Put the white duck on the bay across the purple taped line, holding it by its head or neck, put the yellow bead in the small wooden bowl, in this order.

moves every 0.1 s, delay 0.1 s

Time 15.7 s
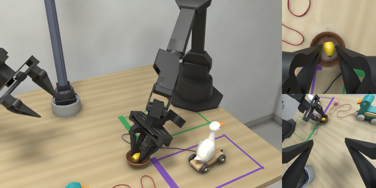C532 R443607406565576494464523409066 L499648406468592479445500583028

L498474494496499502500
L499458495
L500439497495500502538
L504431504496500501500
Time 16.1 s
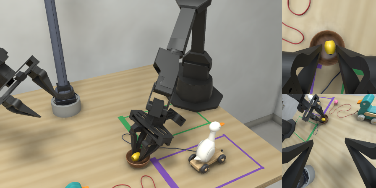C532 R443607406565576494464523409066 L499645406468593479444500583028

L510433513497500501500
L512443517498500501500
L512454516
L509468512
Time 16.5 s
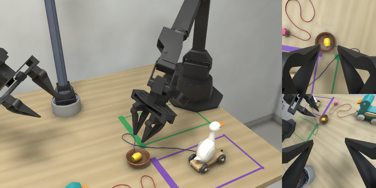C532 R443607406565576494464523409066 L502629411469593480444499583045

L506479507
hold
hold
hold
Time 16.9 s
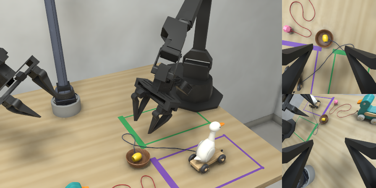C532 R443607406565576494464523409066 L503625413469593480445499583066

hold
hold
hold
hold
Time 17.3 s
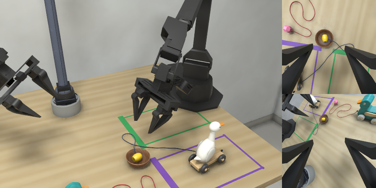C532 R443607406565576494464523409066 L503625413469593480445499583066

hold
hold
hold
hold
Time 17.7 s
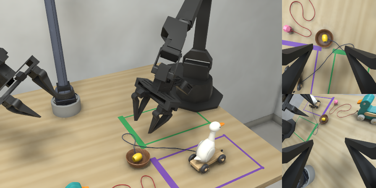C532 R443607406565576494464523409066 L503625413469593480445499583066

hold
hold
hold
hold
